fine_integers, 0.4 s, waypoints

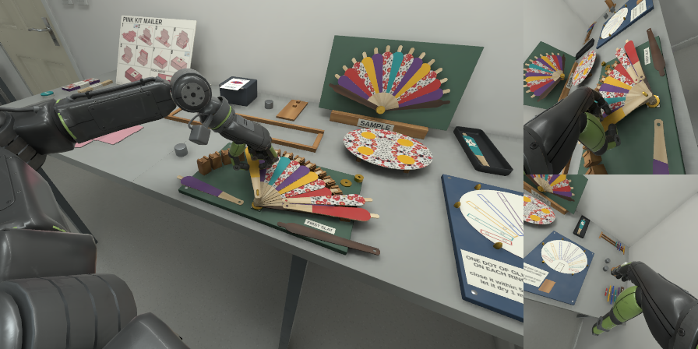R 440 -385 1163, 0 0 -100, 100 0 0, 96, tips 15 -12 123, 21 106 124, 4 106 125, -13 107 122, -28 104 102. L 433 312 909, 10 4 -99, -66 75 -3, 10, tips 17 -28 106, 18 -63 109, 7 -44 69, -10 -41 61, -22 -40 56. Base. Head 35 40. Camera 90 49 1252, 63 44 -64, 58 -82 0
43973,-38543,116265,-22192,-22202,7,9600,1494,-1205,12306,2111,10565,12424,395,10632,12532,-1254,10668,12163,-2815,10435,10223,43289,31225,90870,-10661,28405,84,1017,1687,-2836,10648,1786,-6325,10865,669,-4382,6906,-1014,-4104,6144,-2183,-4022,5576,0,0,0,6162,6932

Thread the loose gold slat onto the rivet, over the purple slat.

44013,-38528,116255,-22195,-22205,9,9600,1492,-1200,12307,2112,10562,12425,393,10631,12533,-1256,10666,12164,-2816,10434,10224,43291,31244,90185,-10923,28876,-181,802,1699,-2844,10614,1817,-6105,10780,668,-4382,6897,-1030,-4038,6200,-2151,-4020,5567,11,3,-1,6161,6932
